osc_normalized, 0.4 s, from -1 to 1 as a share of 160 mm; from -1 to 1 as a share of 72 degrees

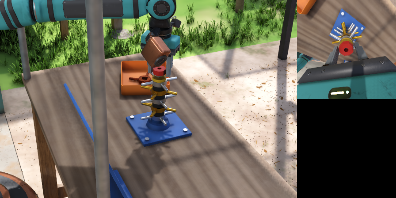R 683 -285 217, 0 1 -100, 70 -72 -1, 49. Camera 103 -1528 951, 34 78 -52, 92 -40 1

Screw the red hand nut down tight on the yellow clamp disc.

[-0.005, 0.005, -0.001, 0.003, -0.006, 0.664, 0.11]
